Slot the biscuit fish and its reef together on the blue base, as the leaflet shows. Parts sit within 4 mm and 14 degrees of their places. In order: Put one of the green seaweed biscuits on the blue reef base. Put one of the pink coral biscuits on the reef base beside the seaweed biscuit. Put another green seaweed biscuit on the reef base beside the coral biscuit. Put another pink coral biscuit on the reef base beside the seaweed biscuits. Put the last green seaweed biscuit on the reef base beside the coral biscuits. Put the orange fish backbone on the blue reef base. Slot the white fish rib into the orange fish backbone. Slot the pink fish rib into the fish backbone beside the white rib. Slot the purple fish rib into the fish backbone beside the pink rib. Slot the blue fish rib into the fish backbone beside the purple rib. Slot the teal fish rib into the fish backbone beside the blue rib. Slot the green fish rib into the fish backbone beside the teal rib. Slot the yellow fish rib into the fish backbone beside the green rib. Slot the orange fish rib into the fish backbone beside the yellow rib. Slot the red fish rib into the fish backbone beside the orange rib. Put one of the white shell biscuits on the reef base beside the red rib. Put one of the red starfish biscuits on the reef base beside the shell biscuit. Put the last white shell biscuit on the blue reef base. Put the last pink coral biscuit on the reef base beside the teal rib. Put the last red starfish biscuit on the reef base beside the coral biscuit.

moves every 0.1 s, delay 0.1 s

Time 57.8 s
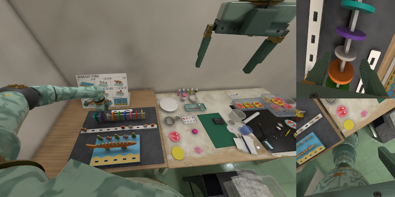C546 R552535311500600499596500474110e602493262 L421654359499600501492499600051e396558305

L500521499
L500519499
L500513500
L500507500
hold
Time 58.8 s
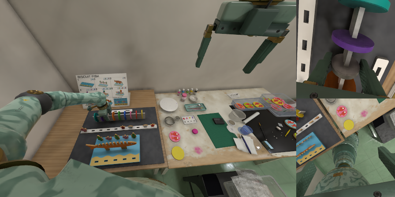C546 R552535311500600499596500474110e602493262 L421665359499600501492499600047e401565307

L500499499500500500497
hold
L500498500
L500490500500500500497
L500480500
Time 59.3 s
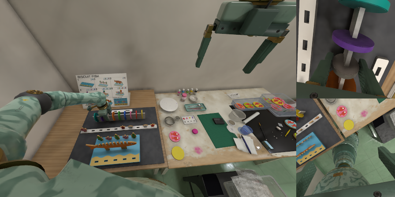C546 R552535311500600499596500474110e602493262 L421665359499600501492499600043e401565307

L500470500e488480498
L500465497
L501468486
L502474473500500500500
L503482459
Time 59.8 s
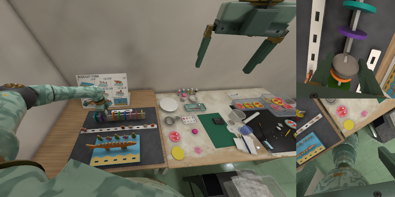C546 R552535311500600499596500474110e602493262 L422650357499600501492499600042e393555304

L504489449
L504492445
L504492444
L505491444
L505492443
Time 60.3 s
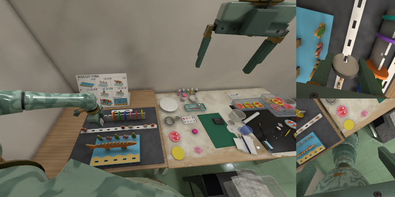C546 R552535311500600499596500474110e602493262 L424644334499600502492498600042e380549290

L504494444
L504497448
L503503462
L502509478
L501508490
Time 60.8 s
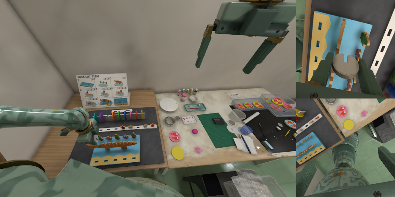C545 R552535311500600499596500473110e602493262 L427641305499600502492498600042e373547278

L501503497
hold
hold
L500501499500499499500
L500503499
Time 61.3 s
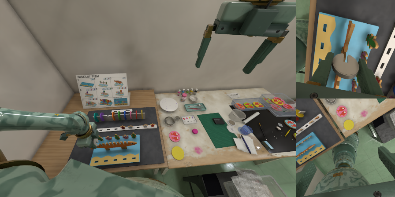C546 R552535311500600499596500474110e602493262 L427643302499600501492499600042e373548278

L500506499
L500510499
L500515499
L501519500
L500521500e507507512
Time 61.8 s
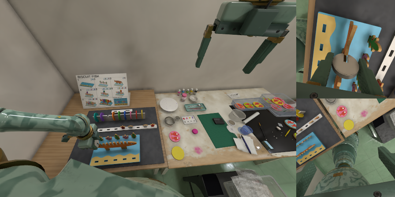C546 R552535311500600499596500474110e602493262 L427648302500600501491499600042e374549280

L500520500
L500515500
L500510499
L500506499
L500503500
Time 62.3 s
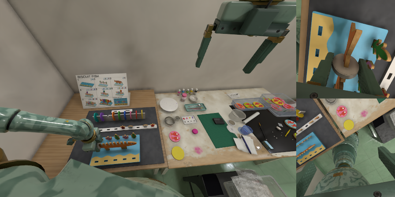C546 R552535311500600499596500473110e602492262 L427657302500600501492499600042e377553285

L500501500
hold
hold
L500500500500500500506
hold
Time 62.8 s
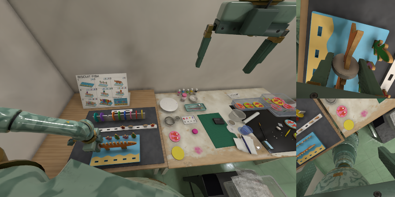C546 R552535311500600499596500474110e602493262 L427658302500600501492499600042e377554285

hold
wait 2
L500495500
L500487500
L500479499
L500473499
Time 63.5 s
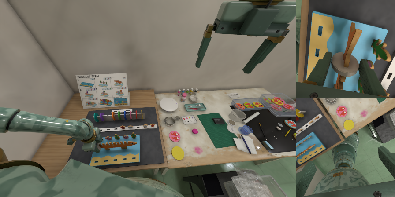C546 R552535311500600499596500474110e602492262 L427655302500600501492499600048e376552284

L504470506
L510470515
L518478528
L526490540500500500512
L530499546
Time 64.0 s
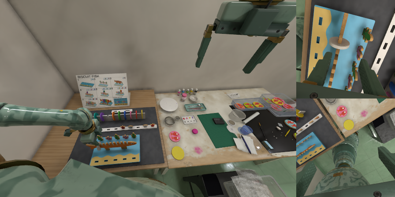C545 R552535311500600499596500474110e602493262 L431641309500600501491499600048e375548283

L531503548e533506542
L531505547500501501500e536506540
L531506547
L530507546
L530507547
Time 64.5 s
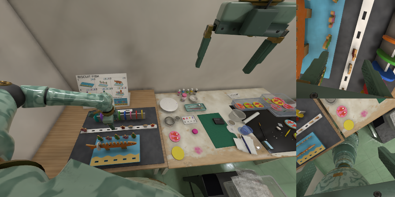C546 R552535311500600499596500474110e602493262 L447643334499600500492500600060e393553304

L530507547
L531507547
L526509539
L518512528
L509510515
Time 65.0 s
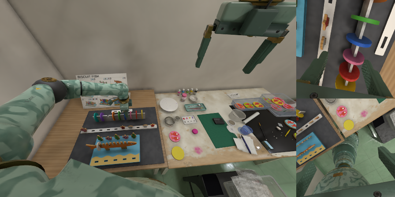C546 R552535311500600499596500474110e602493262 L463647358499600500492500600060e415559316

L502505505
hold
hold
hold
hold
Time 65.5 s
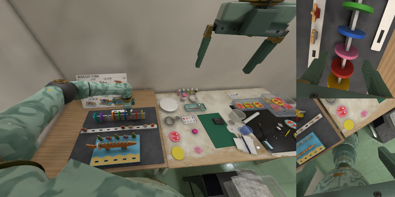C546 R552535311500600499596500474110e602493262 L465650363499600501492499600060e420561318

L499500500
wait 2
L500501500
L500509501
L501517502
L501521501
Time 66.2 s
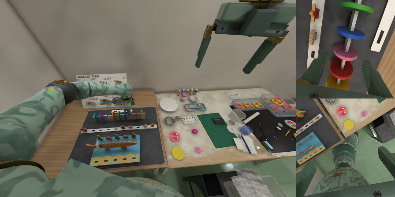C546 R552535311500600499596500474110e602493262 L465651363499600501492499600060e421563318

L501521500e510510499
L501521500e511510499
L500520500
L500514500
L500507500
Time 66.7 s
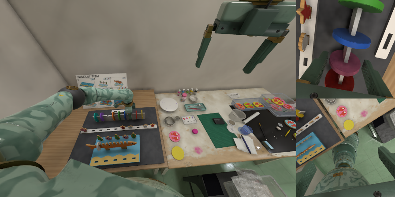C546 R552535311500600499596500473110e602493262 L465663363499600501492499600060e427569317

L500502500
hold
hold
L500499500500500500497
L500499500500500500496
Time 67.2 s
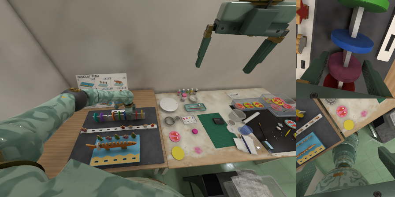C546 R552535311500600499596500474110e602493262 L465665363499600501492499600060e428570316

L500500499500500500497
L500500499
L500500500500500500497
L500499500
L500497500
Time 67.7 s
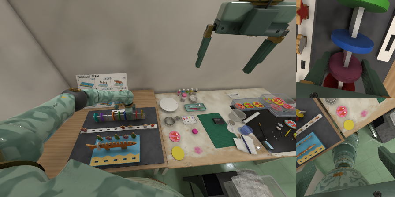C546 R552535311500600499596500474110e602493262 L465665363499600501492499600053e428570316

L499488500501500500497
L499477500
L500467500500500500500
L499461497
L493465488
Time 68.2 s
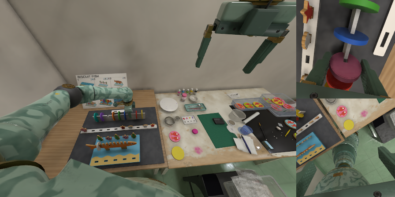C546 R552535311500600499596500474110e602493262 L465656363499600501492499600050e423565317

L486473476
L479481464e463482489
L474487456e459484483
L472490451e459487479
L472491450
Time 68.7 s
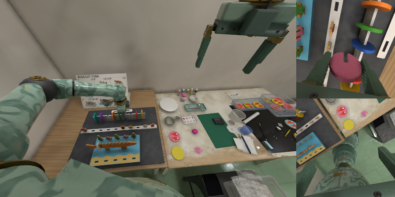C546 R552535311500600499596500474110e602493262 L457643350499600502492498600050e405555313

L473491451
L472491451
L472491450
L472491450
L473494451
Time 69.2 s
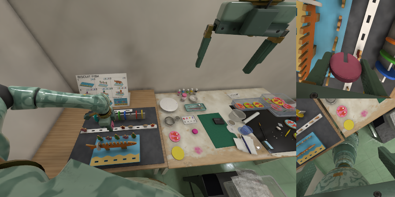C546 R552535311500600499596500474110e602493262 L443638323500600502492498600050e385550297

L475497454
L481505466
L488511479
L495509491
L499503497
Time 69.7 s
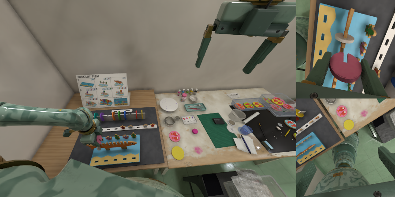C545 R552535311500600499596500474110e602493262 L433638305500600502492498600050e374548282

hold
hold
hold
hold
L501501500
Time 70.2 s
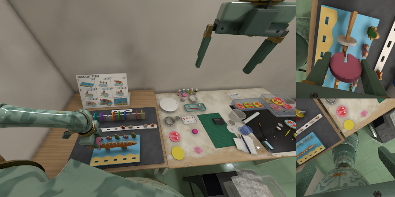C546 R552535311500600499596500474110e602493262 L432640303499600501492499600050e374548281

L501503499501499500500
L501506499
L501509499
L500514500
L500518500
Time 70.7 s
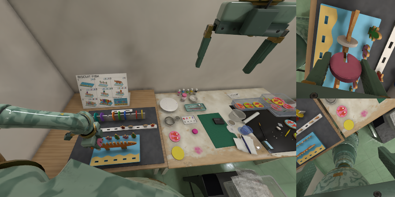C546 R552535311500600499596500474110e602493262 L432643303499600502492498600050e375549283

L500519500
L500519500
L500519500
L500518499e507506509
L500514499
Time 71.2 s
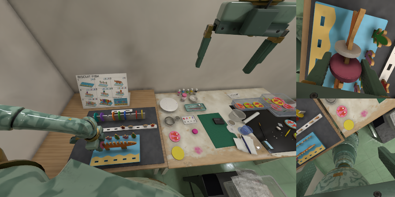C546 R552535311500600499596500474110e602493262 L432654303499600502492498600050e378554287

L500509500
L500506500
L500503500
hold
hold
hold
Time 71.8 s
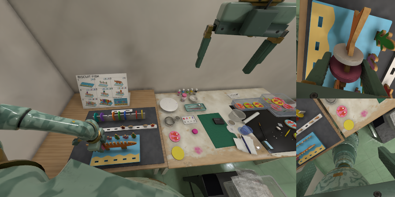C546 R552535311500600499596500474110e602493262 L432658303499600502492498600050e380556289

L500500500500500500507
hold
hold
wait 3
L500498499
L500491499
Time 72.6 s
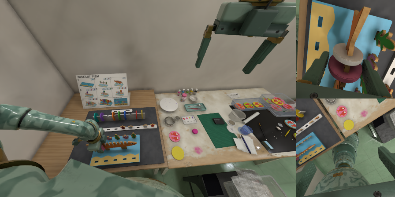C546 R552535311500600499596500474110e602493262 L432658303499600502492498600057e380556289

L500481500
L500472499
L499469501
L495473511
L491480525
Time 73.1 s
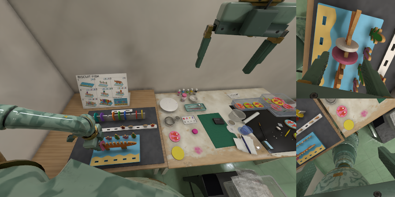C546 R552535311500600499596500474110e602493262 L432646303499600502492498600057e376551285

L486491539
L482499549499500500506
L480504553
L480506554
L480506554
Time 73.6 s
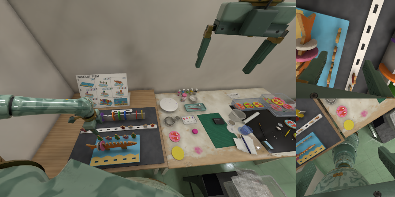C546 R552535311500600499596500474110e602493262 L424643324499600501492499600063e377548287

L480506553e517503523
L481506553
L481507552
L485510540
L490512526
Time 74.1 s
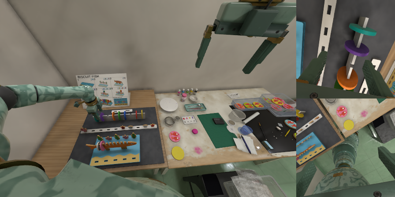C546 R552535311500600499596500474110e602493262 L413647352500600500491500600063e387551299

L495509512
hold
hold
hold
L500509497
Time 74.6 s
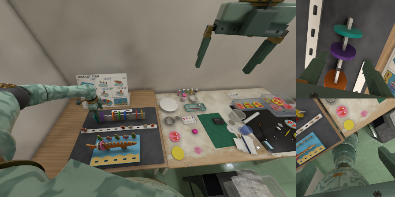C546 R552535311500600499596500473110e602493262 L410650359499600501492499600063e391555303

L500518496
L500521497500501500500
L499520498
L500521499500500500500
L500520500
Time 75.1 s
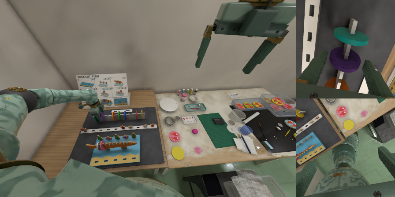C546 R552535311500600499596500474110e602493262 L410660358499600501492499600063e394559303

L500514500
L500507499
hold
hold
hold
L499500500500500500497
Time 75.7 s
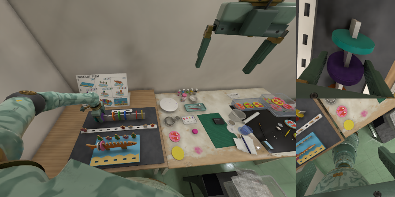C546 R552535311500600499596500474110e602493262 L410665358499600501492499600063e397564304

L499500500500500500496
L500500500500500500497
hold
L500499499500500500497
L500499499
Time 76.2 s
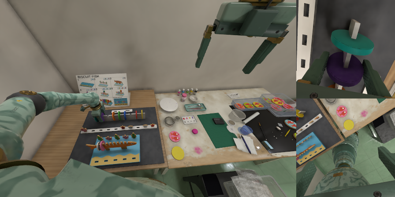C546 R552535311500600499596500474110e602493262 L410665358499600501492499600057e397564304

L500496500
L500489500500500500497
L500482500
L501477499e490483498
L500473499
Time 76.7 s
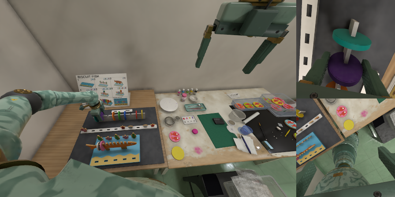C546 R552535311500600499596500474110e602493262 L410661358499600501492499600054e395561304

L500470499
L503470495
L507473486
L512478474
L517484463
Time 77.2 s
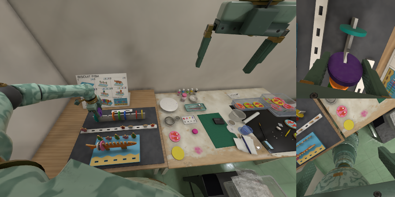C546 R552535311500600499596500473110e602492262 L412646355499600501492499600054e388552300

L520489456
L521491455
L521491454
L521491454
L521491454
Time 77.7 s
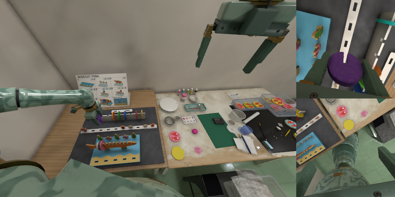C546 R552535311500600499596500474110e602492262 L421640336499600502492498600054e379547290

L521491455
L521492455
L521494456
L517500463
L511507476
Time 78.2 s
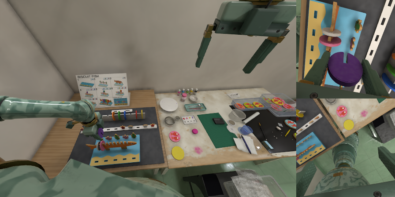C546 R552535311500600499596500474110e602492262 L434635310499600502492498600054e376547284

L506508487
hold
L500501499
hold
hold
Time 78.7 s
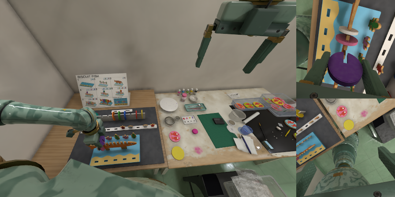C546 R552535311500600499596500474110e602492262 L437637303500600501492499600054e376549285

L500501499
L501503499e502498504
L501506499
L500509500
L500513499
L500516500
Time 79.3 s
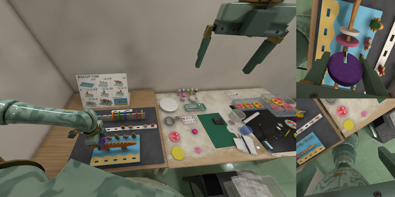C546 R552535311500600499596500474110e602493262 L437640303500600501492499600054e377549287

L500517500
L500517500
L500517499
L500518500
L500518500
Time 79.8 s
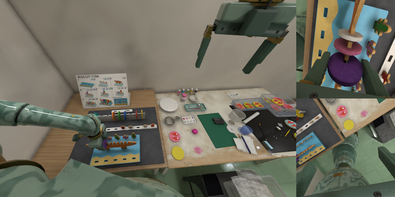C546 R552535311500600499596500474110e602493262 L437649303500600501492499600054e380553290

L500517500
L500513500
L500509500
L500505499
L500503499
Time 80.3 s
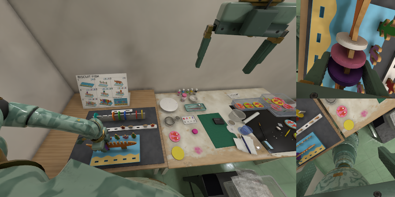C546 R552535311500600499596500474110e602493262 L437658303500600501492499600054e383557293

hold
hold
hold
hold
hold
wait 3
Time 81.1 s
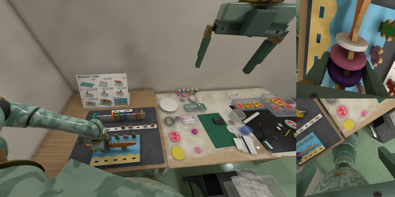C546 R552535311500600499596500474110e602493262 L437658303500600501492499600054e383558293

L500500500500500500506
hold
hold
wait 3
L500498500
L500491500
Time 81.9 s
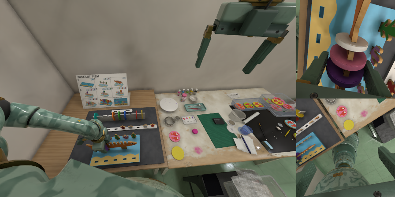C546 R552535311500600499596500474110e602493262 L437659303500600501492499600060e383558293

L500482500
L500473499
L501466500
L503469510
L507477523
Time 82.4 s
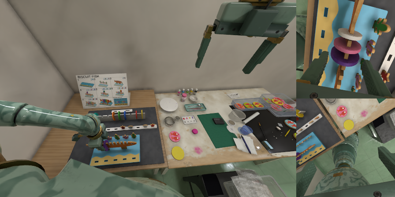C546 R552535311500600499596500474110e602493262 L437646304500600501492499600060e380553289

L511488537
L515496549500500500504
L516503554
L517506555e530503531
L517507554
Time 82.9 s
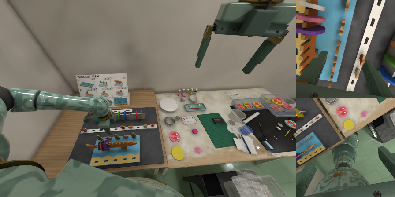C546 R552535311500600499596500474110e602493262 L444643327500600500492500600064e386552298

L516507554
L516508554
L516508553
L513510543
L509512530
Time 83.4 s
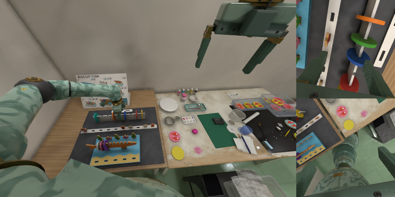C546 R552535311500600499596500474110e602493262 L453647356500600500492500600064e405556312

L504510515
hold
hold
hold
L500509501
